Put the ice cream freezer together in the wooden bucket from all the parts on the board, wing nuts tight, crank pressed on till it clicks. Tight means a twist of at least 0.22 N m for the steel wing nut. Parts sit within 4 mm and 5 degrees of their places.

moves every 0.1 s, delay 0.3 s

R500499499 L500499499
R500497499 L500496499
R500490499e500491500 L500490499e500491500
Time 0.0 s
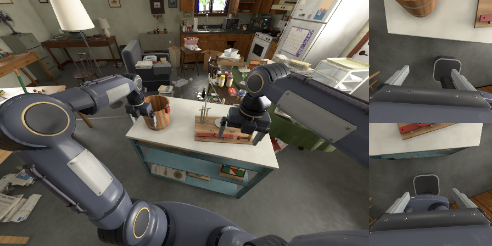C545 R547593320500600500597500477110e579537248 L446618365500600500597500477110e431540290

R500482498e500482500 L501482499e500482500
R500480498e500478500 L501479498e500478501
R500483499e500481500 L500483498e500481501
R500490499e500489501 L500490499e500489501
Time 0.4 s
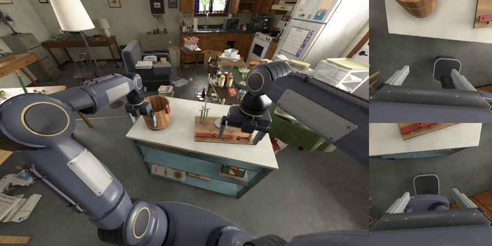C545 R547593320500600500597500477110e579538248 L446617365500600500597500477110e431542289

hold
hold
hold
hold
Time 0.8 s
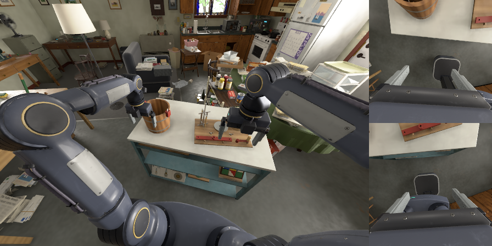C545 R547594320500600500597500477110e579537248 L446618365500600500597500477110e431541290

hold
L500499499 B502502500
B509508500
B517515500
B525522500
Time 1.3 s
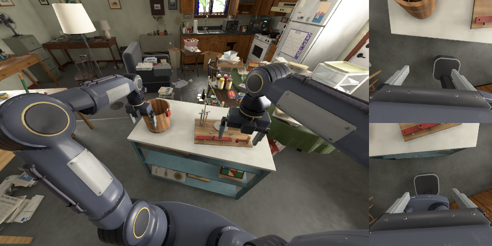C545 R547593320500600500597500477110e579537248 L446618365500600500597500477110e431540290

B532528501
B539534501
B544539500
B547542500
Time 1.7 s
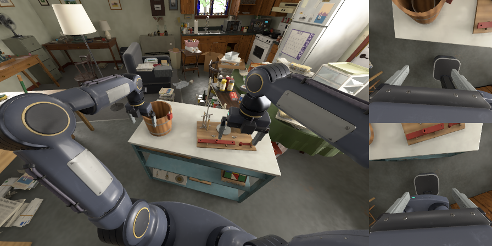C545 R547593320500600500597500477110e580537247 L446618365500600500597500477110e432540288

B548542501
B548542501
B548543500
B544539500
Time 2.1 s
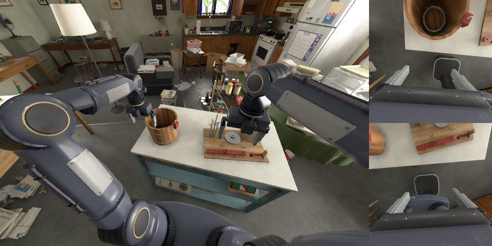C545 R547593320500600500597500477110e581537245 L446618365500600500597500477110e433540286

B539535501
B533529501
B528524500
B519517500
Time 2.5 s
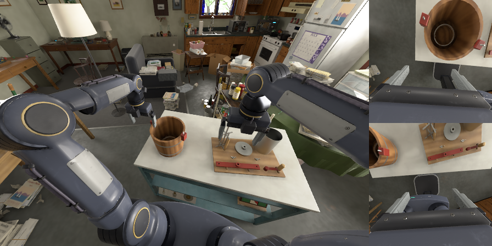C545 R547593320500600500597500477110e581537245 L446618364500600500597500477110e433540286

B510509500
hold
R502499497
hold
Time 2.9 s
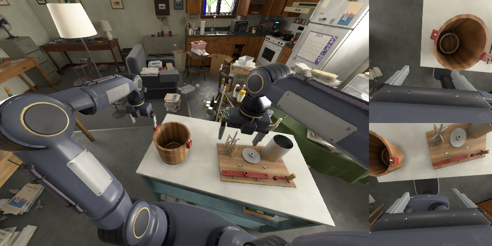C545 R547593319500600499597500477110e580537246 L446618364500600500597500477110e432540288

hold
hold
hold
hold
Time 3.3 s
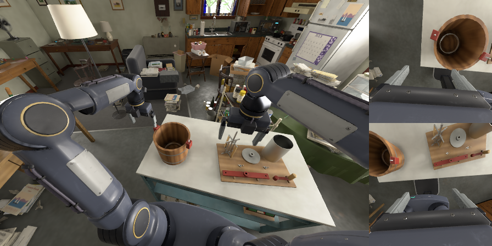C545 R547593320500600500597500477110e579537248 L446618365500600500597500477110e431540290

R513502502500502500492 L498500496500502500491
R527506507500504500478 L496500494500504500483
R538511510500506500500 L496500493500505500500
R545516512500508500464 L496500492500505500468
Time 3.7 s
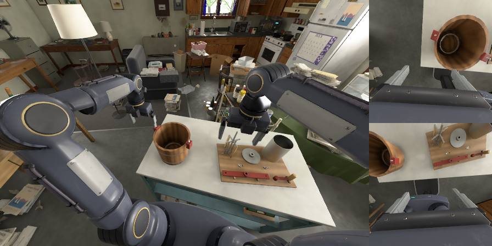C545 R548593320500600500597500477110e579537248 L446618364500600500597500476110e431540290

R547519513501508500500 L495501491500506500500
R547520513501508500467 L493502489500508500477
R546521512500508500500 L492502488500508500500
R547522512500508499482 L492502489500508500486
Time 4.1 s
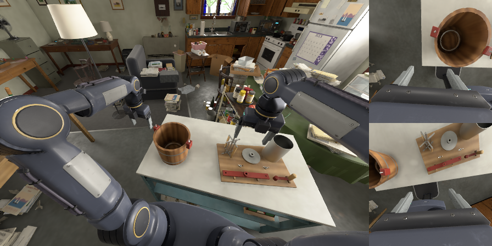C545 R565599325500600499594500467086e581537249 L444619362500600500595500469079e430540287

R546522513501508499500 L493502489500508500500
R547522513501508500488 L492503488500508500487
R545522512500508500500 L492503489500508500500
R545523512500509499500 L492503489500509500500
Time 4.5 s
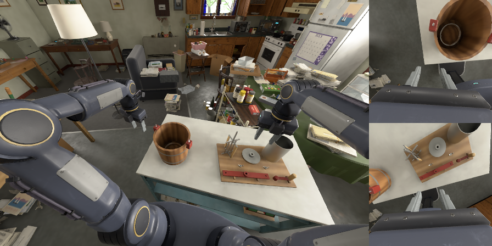C545 R586609332500600500590500456046e583539253 L441620357500600500590500457050e429539283

R544523513501508499500 L493503489500509500500
R545524513501508500500 L492503489500508500500
R546524513500508500500 L492504488500508500500
R545523512500508499500 L493504489500508500500
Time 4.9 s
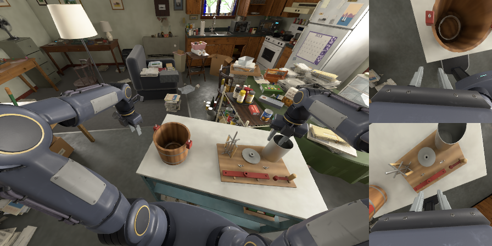C545 R606619337500600499583500444034e587542262 L437622353500600500584500446037e428539279

R544523512501508499500 L493504490500508500500
R545524513501508499500 L492504489500508500500
R544524513501508500500 L493504489500508500500
R543524512501508500500 L494504491501507500500
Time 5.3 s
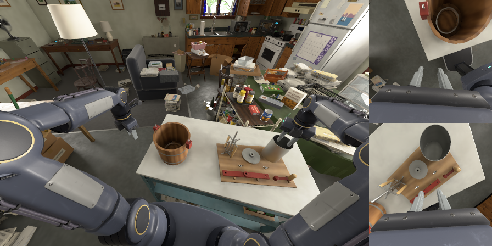C545 R626630343500600499576500435034e593550273 L434623348500600500577500436037e428538275

R544524512500508499500 L495504492500506500500
R542523512500508499500 L495503494500504500500
R532518510501506500500 L496502495500503500500
R521511506501504500500 L497501495500503500500
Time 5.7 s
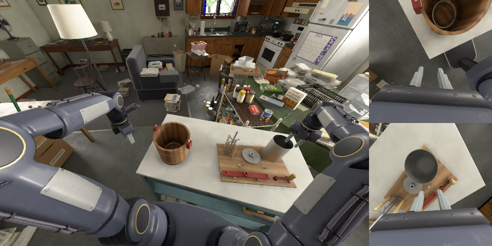C545 R646641349499600500567500426034e602563284 L431626344500600500569500427037e427538271

R511505502
hold
hold
hold
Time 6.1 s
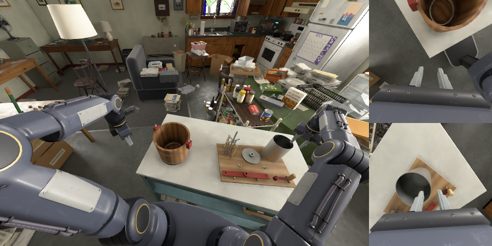C545 R658648353499600500561500421034e608580293 L430627342500600500565500424037e427538270

hold
L499500499
R498498499
hold
R499498498
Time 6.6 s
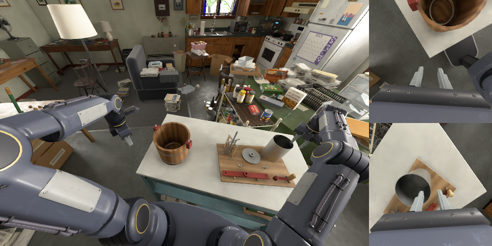C545 R659649353500600500561500421034e609581293 L430627343500600500565500424037e427538270

hold
hold
R499510500
R498520500
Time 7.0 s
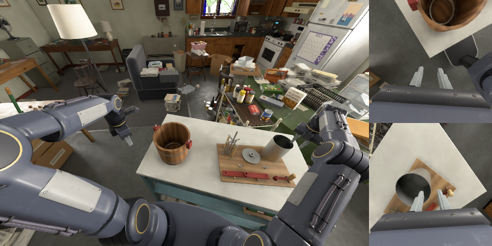C545 R658648353500600500561500421034e609581293 L430627343500600500565500424037e427538270

R498524499
R499522499
R499518499
R499512500
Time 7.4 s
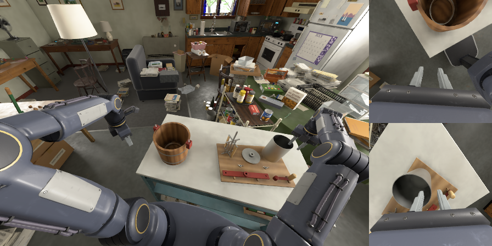C545 R658655353500600500561500421034e609582293 L430627343500600500565500424037e427538270

R499506499
R500501499
hold
R499498499500500500466
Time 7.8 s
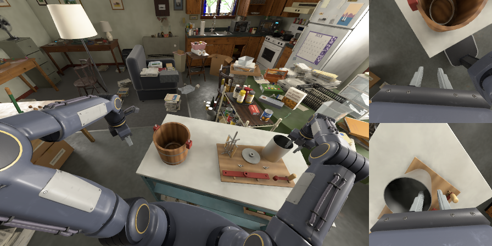C545 R658662353500600500561500421034e610584294 L430627342500600500565500424037e427538270

R499499499
hold
hold
hold
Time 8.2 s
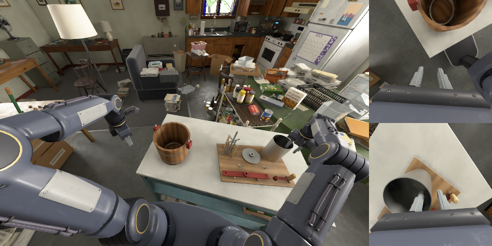C545 R658661353500600500561500421033e610584294 L430627343500600500565500424037e427538270

hold
hold
hold
R499485499
R498471499
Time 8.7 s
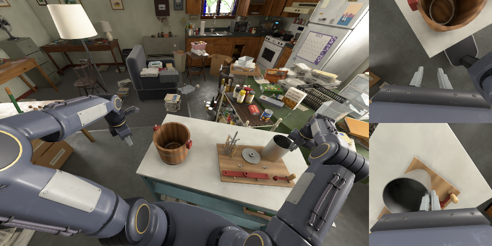C545 R658662353500600500561500421004e610585294 L430627343500600500565500424037e427538270

R495455500 L499499498
R490448500
R485443500
R480446500
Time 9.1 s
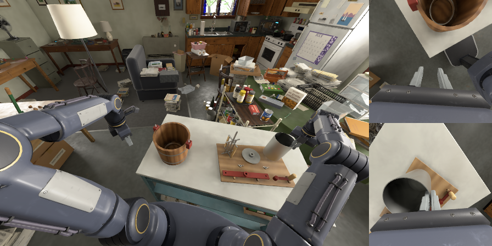C545 R658654353500600499561500421004e609582293 L430627342500600500565500424037e427538270

R474451500
R468454501
R462458501
R459462501
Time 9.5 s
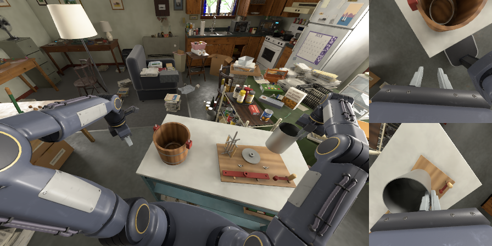C545 R651631353500600499561500421004e604573291 L430627342500600500565500424037e427538269

R455466501
R454471501
R450473501
R449476502
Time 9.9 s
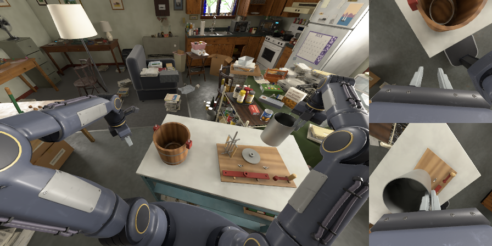C545 R634614354500600500561499421004e596561287 L430627342500600500565500424037e427538270

R449480502
R447482502
R446484501
R448487501
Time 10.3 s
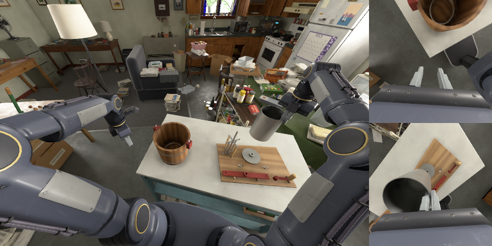C545 R610603356500600500561499421004e585550281 L430627342500600500565500424037e427538270

R446489501
R445490502
R445491502
R447494501e487498503
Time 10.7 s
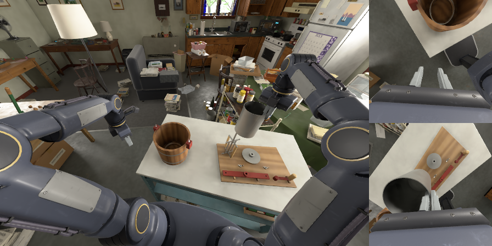C545 R590598356501600500561499421004e579546279 L430627342500600500565500424037e427538270

R446495501
R446496502
R445498502
R446500501
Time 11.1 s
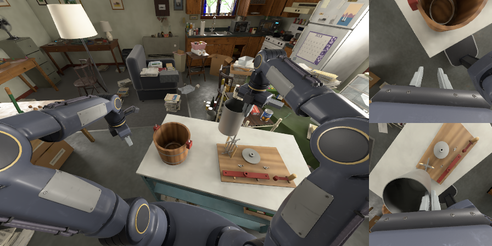C545 R566595357501600499561499421004e572544279 L430627342500600500565500424037e428538270

R447501501
R447501501
R447503501
R447505502
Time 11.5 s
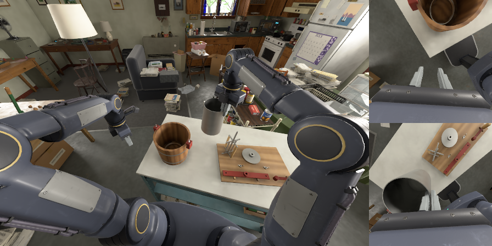C545 R541596358501600500561499421004e563544283 L430627342500600500565500424037e428538270

R447507502
R449509501
R449512500
R451515501
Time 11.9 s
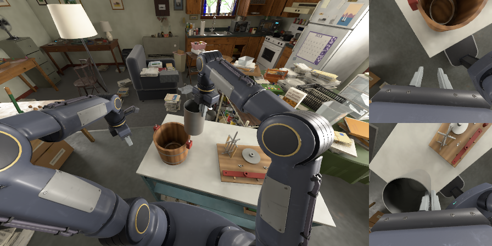C545 R517598360501600500561499421004e551547288 L430627342500600500565500424037e428538270

R456523501
R466532500
R481539500
R495542499
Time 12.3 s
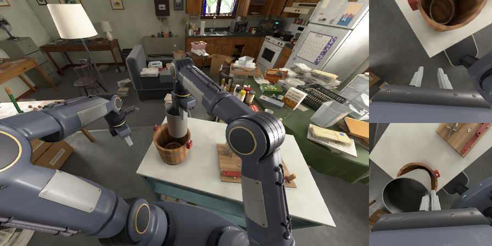C545 R493607361501600499561499421004e535555295 L430627342500600500565500424037e428538270

R502543499
R502545499
R501544499
R501543498
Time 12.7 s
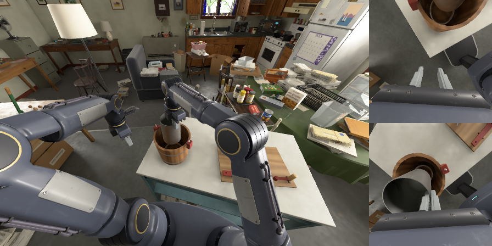C545 R488624361500600500561500421004e532558296 L430627342500600500565500424037e428538270

R501533499
R502524499
R501512499e502505505
hold
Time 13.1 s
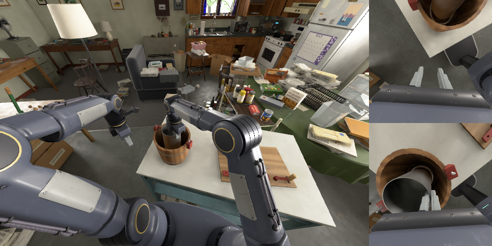C545 R488645361500600500561500421004e531562300 L430627342500600500565500424037e428538269

hold
hold
hold
hold
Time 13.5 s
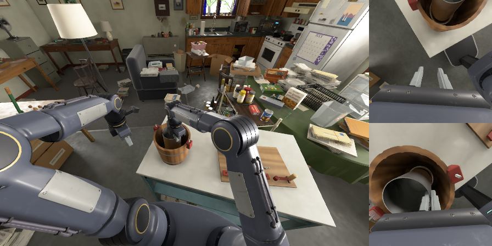C545 R488648361500600500561499421004e532563302 L430627342500600500565500424037e428538269

R502498499
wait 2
R501497498
hold
R501499499
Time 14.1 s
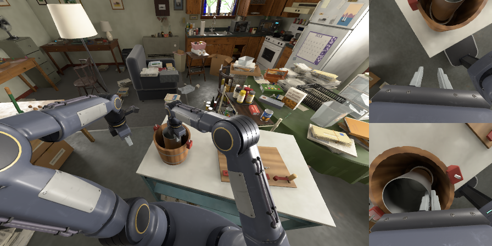C545 R488648361500600500561500421004e532563302 L430627342500600500565500424037e428538269

R500505498502500501500
R500511497
R500513498
R501514498
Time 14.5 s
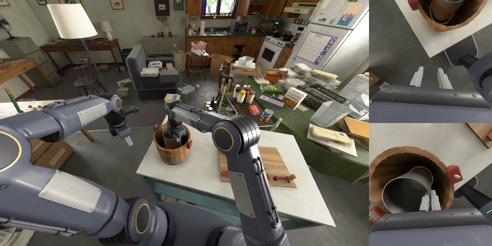C545 R488649361500600500561500421004e532563301 L430627342500600500565500424037e428538269

R501512499
R501509499
R500507499
R500506499
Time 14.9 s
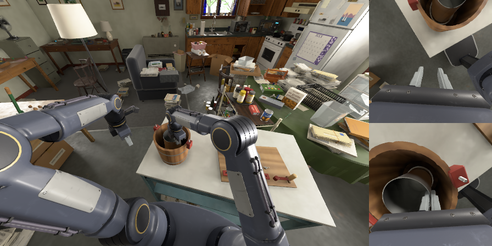C545 R488656360500600501561501421004e532564302 L430627342500600500565500424037e428538269

hold
R501499499
hold
hold
